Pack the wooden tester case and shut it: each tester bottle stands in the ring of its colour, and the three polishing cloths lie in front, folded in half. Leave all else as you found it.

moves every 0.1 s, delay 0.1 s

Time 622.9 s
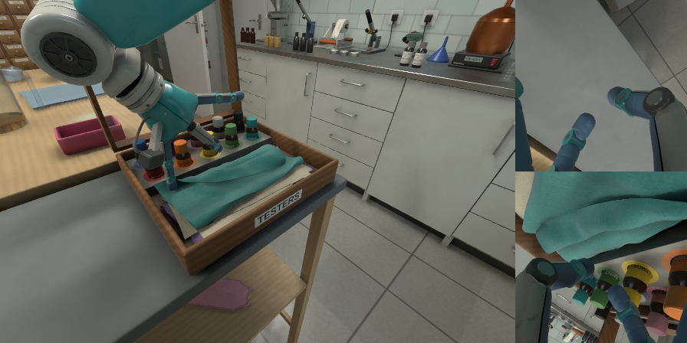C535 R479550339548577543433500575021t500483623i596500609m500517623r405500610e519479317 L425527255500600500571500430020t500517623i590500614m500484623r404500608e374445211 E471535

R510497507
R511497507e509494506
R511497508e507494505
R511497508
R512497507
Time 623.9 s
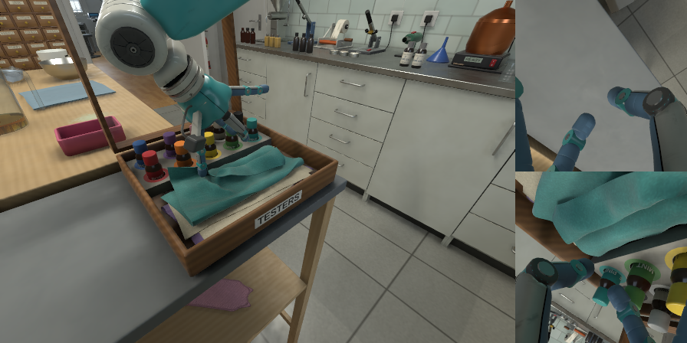C535 R490549348548577543433500575021t500483623i596500608m500517623r405500610e529476324 L425527255500600500571500430020t500517623i590500614m500484623r404500608e374445212 E471535

hold
R500499499
hold
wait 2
R498498497
R496498496
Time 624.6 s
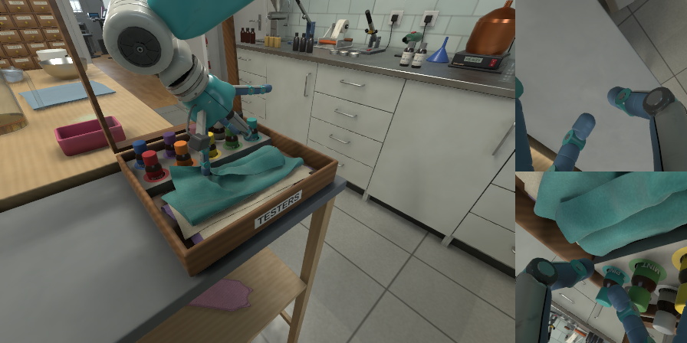C535 R491549349548577543433500575021t500483623i596500608m500517623r405500610e530475324 L425527255500600500571500430020t500517623i590500614m500484623r404500608e374445212 E471535

R494498495
R492499493
R491499492
R491499493
R492499493
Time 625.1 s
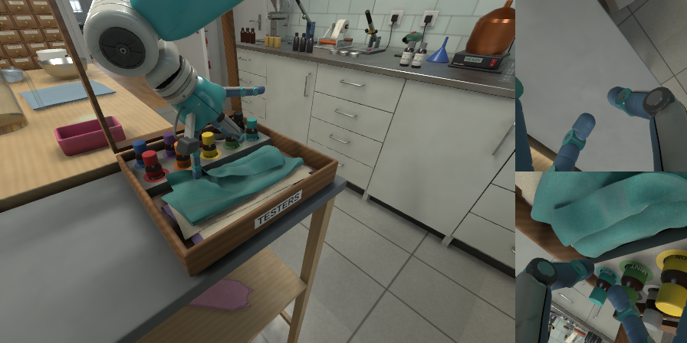C535 R487549346548577543433500575021t500483623i596500608m500517623r405500610e527476322 L425527255500600500571500430020t500517623i590500614m500484623r404500608e374445212 E471535

R492500493
R493499494
R495499495
R498499497
hold
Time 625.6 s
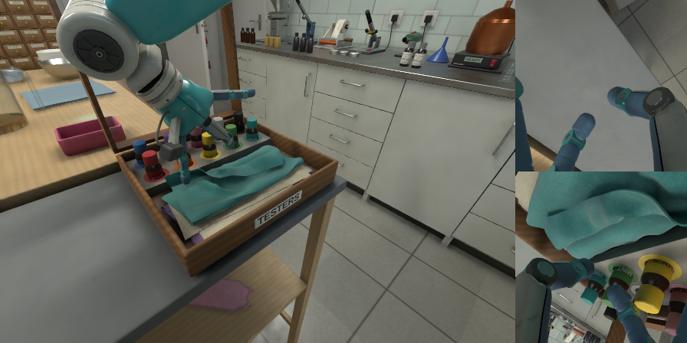C535 R483550343548577543433500575021t500483623i596500608m500517623r405500610e523478320 L425527255500600500571500430020t500517623i590500614m500484623r404500608e374445212 E471535

hold
R504495496
R508492493
R514490490
R519489488e516487509
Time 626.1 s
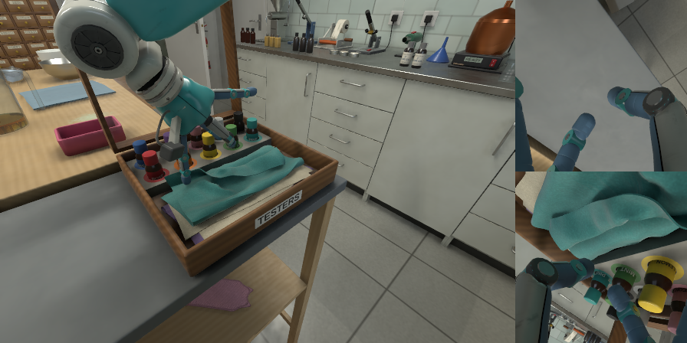C535 R485548341548577543433500574021t500483623i596500608m500517623r405500610e526475322 L425527255500600500571500430020t500517623i590500614m500484623r404500608e374445212 E471535

R526490489e518486510
R531492491
R535496497
R535499503
R530503506
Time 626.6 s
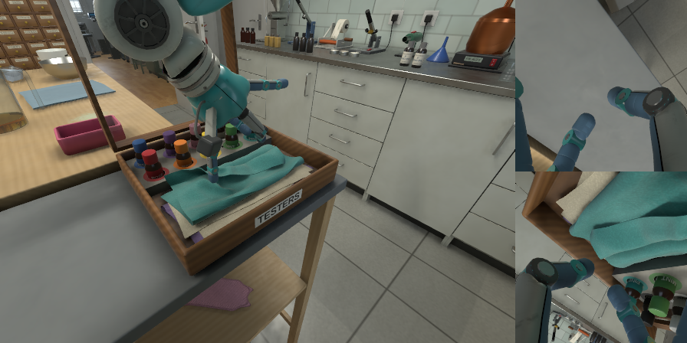C535 R501544338547577543433500574021t500483623i596500608m500517623r405500610e540469328 L425527255500600500571500430020t500517623i590500614m500484623r404500608e374445211 E471535

R522507508
R514509508
R508510507
R503509505
R499506504
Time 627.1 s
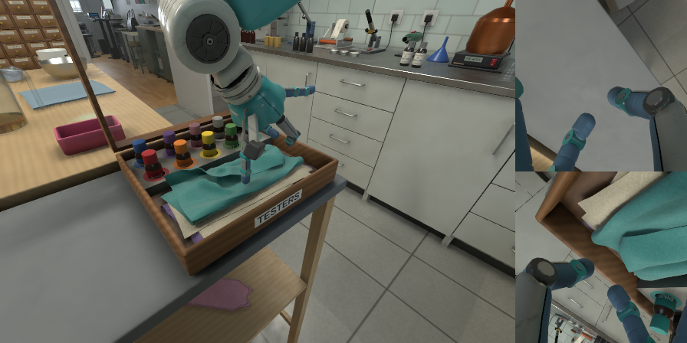C535 R510549342548577543433500574021t500483623i596500608m500517623r405500610e546471330 L425527255500600500571500430020t500517623i590500614m500484623r404500608e374445211 E471535

R496503504
R495500505
R495498506
R494497506
R493495506
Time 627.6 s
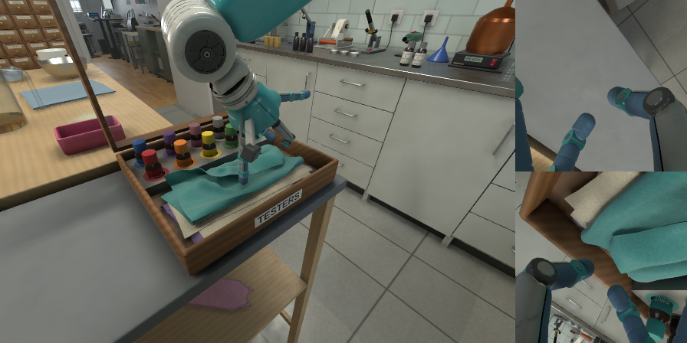C535 R508551345548577543433500575021t500483623i596500608m500517623r405500610e544473329 L425527255500600500571500430020t500517623i590500614m500484623r404500608e374445211 E471535

R493494507
R493494508
R493494508
R493495508
R492496508e493498498
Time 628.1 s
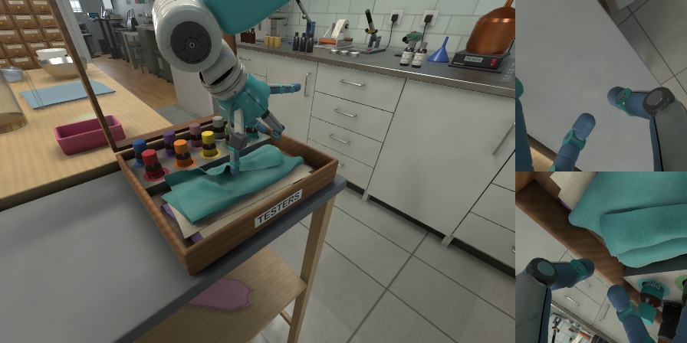C535 R504548349548577543433500575021t500483623i596500608m500517623r405500610e542472329 L425527255500600500571500430020t500517623i590500614m500484623r404500608e374445211 E471535

R492497508e491498497
R492497508
R492498508
R494502507
R495500506
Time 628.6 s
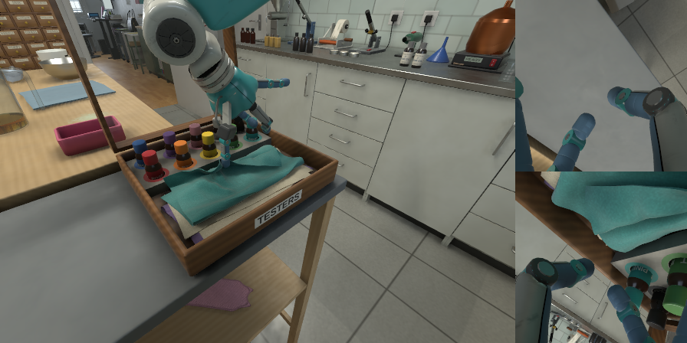C535 R499548354548577543433500575021t500483623i596500608m500517623r405500610e537473327 L425527255500600500571500430020t500517623i590500614m500484623r404500608e374445212 E471535

R496500504
hold
hold
hold
hold
R504497496
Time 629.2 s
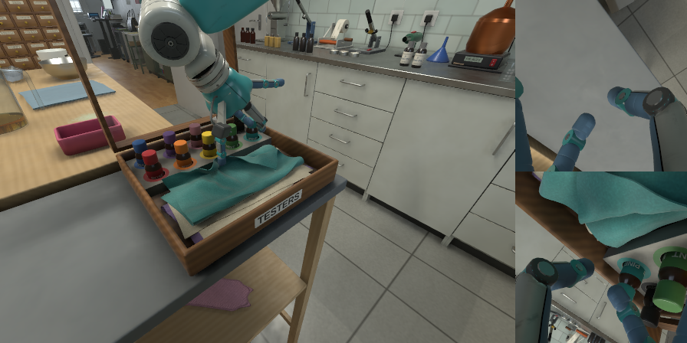C535 R498548356548577543433500575021t500483623i596500608m500517623r405500610e536474327 L425527255500600500571500430020t500517623i590500614m500484623r404500608e374445212 E471535

R508495491
R512494488
R515494486
R518496487
R519498488
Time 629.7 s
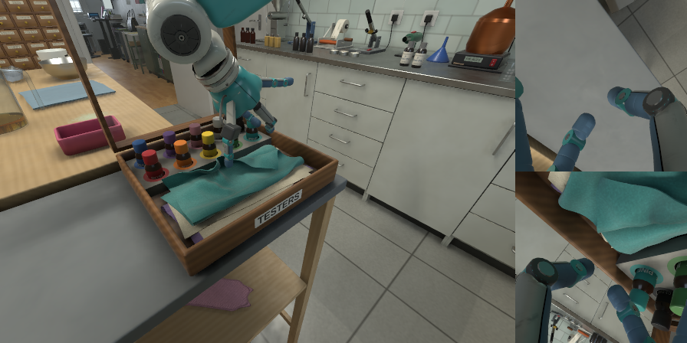C535 R502547351548577543433500574021t500483623i596500608m500517623r405500610e541471328 L425527255500600500571500430020t500517623i590500614m500484623r404500608e374445212 E471535

R520502492
R519504496
R516506501
R512507505
R509505507
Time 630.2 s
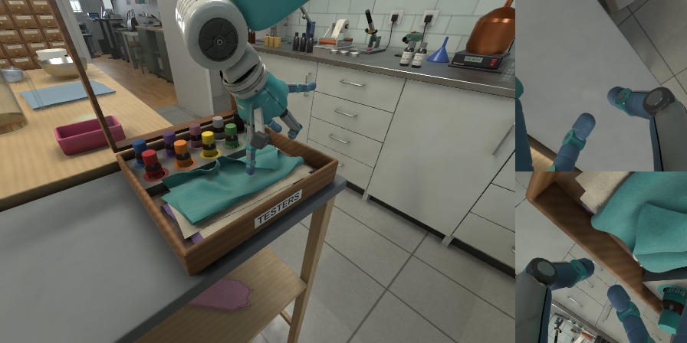C535 R512549349548577543433500574021t500483623i596500608m500517623r405500610e548471330 L425527255500600500571500430020t500517623i590500614m500484623r404500608e374445212 E471535

R506503509
R505500511
R505498512e502495501
R503496513e501494501
R501494512e500497501
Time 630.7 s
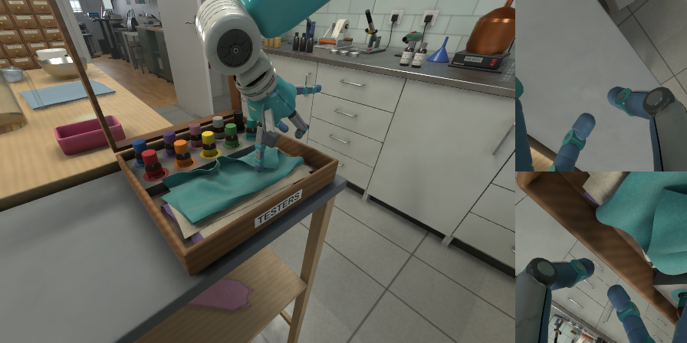C535 R516550354548577543433500575021t500483623i596500608m500517623r405500610e551470331 L425527255500600500571500430020t500517623i590500614m500484623r404500608e374445211 E471535

R499492512e502498501
R498493513e500499500
R497494513
R495494513
R494496512
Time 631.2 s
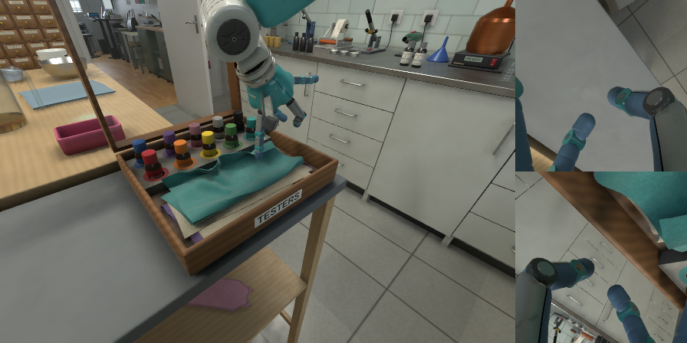C535 R515548362548577543433500575021t500483623i596500608m500517623r405500610e551469331 L425527255500600500571500430020t500517623i590500614m500484623r404500608e374445211 E471535

R494497511
R495499510
R496500508
R497500505501499500500
R498500503
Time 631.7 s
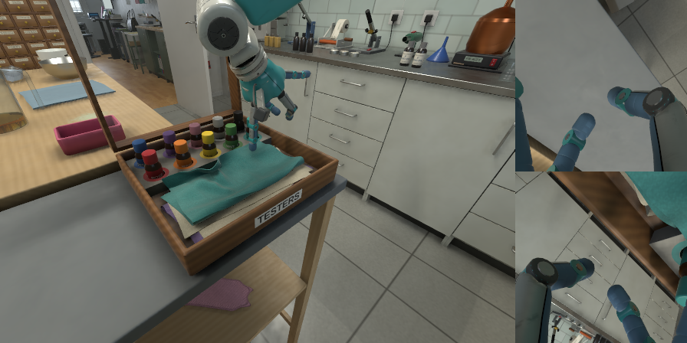C535 R512547368548577542433500575021t500483623i596500608m500517623r405500610e548471330 L425527255500600500571500430020t500517623i590500614m500484623r404500608e374445211 E471535

R499500501
R500499500
hold
hold
R504496496
R507494493
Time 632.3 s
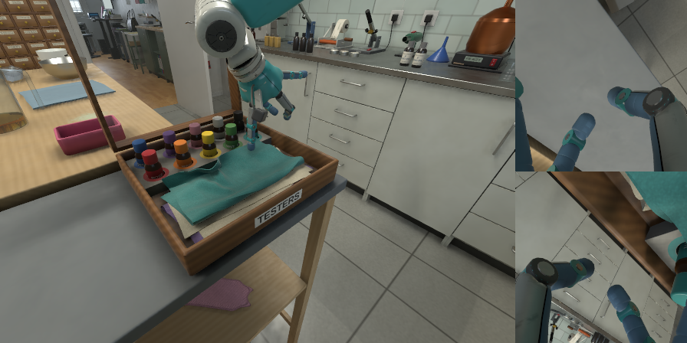C535 R511547369548576543433500574021t500483623i596500608m500517623r405500610e547471330 L425527255500600500571500430020t500517623i590500614m500484623r404500608e374445211 E471535

R511495490
R513496488
R514499488
R514502489
R512505491
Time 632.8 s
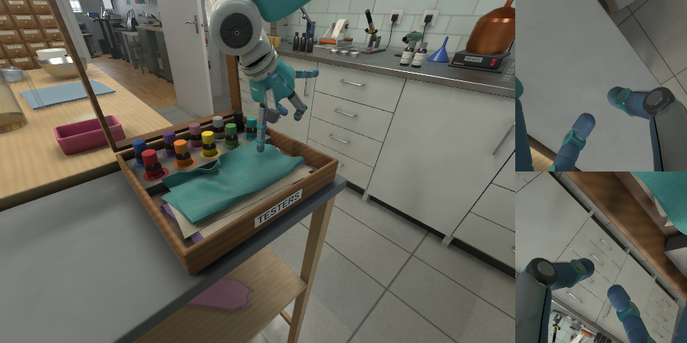C535 R517546364548576544433500574021t500483623i596500608m500517623r405500610e553469331 L425527255500600500571500430020t500517623i590500614m500484623r404500608e374445211 E471535

R509506493
R506506495e502501500
R504505496e500501500
R502503497e500501500
R503502498
